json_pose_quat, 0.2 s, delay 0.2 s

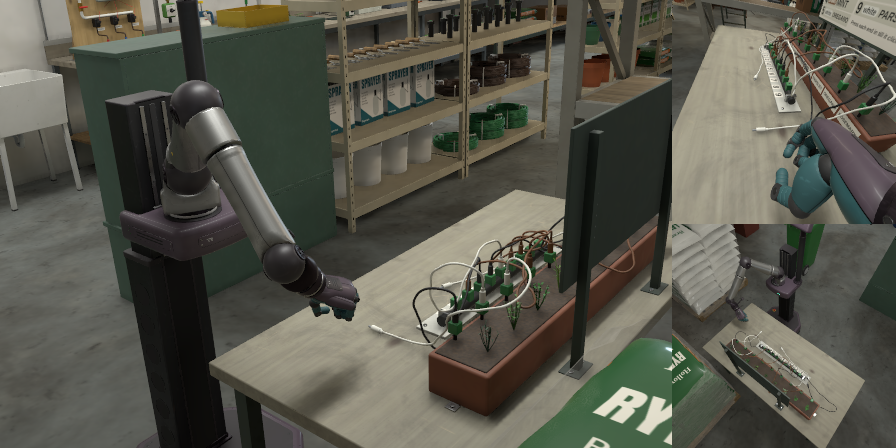R 519 -9 119, -36 22 -91, 53 85 0, 7, tips 17 31 107, 18 62 108, 7 44 74, -10 40 66, -21 39 60. Base. Camera 1402 -945 845, -63 68 -38, 75 66 -6
{"arm": {"position": [0.519, -0.009, 0.119], "rotation": [0.207, -0.271, -0.938, -0.058], "gripper": 0.007, "thumb": [0.017, 0.031, 0.107], "index": [0.018, 0.062, 0.108], "middle": [0.007, 0.044, 0.074], "ring": [-0.010, 0.040, 0.066], "little": [-0.021, 0.039, 0.060]}, "base": [0.000, 0.000, 0.000]}

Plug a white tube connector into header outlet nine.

{"arm": {"position": [0.536, 0.075, 0.113], "rotation": [0.215, -0.102, -0.971, -0.020], "index": [0.017, 0.062, 0.108], "little": [-0.021, 0.039, 0.059]}}
